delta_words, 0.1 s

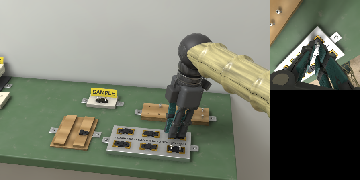R 112 685 878, -16 98 -6, 34 0 -94, 12. Camera 1533, 0 54 84, 100 0 0

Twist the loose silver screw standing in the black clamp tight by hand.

R right 4 near 7 ccw 25
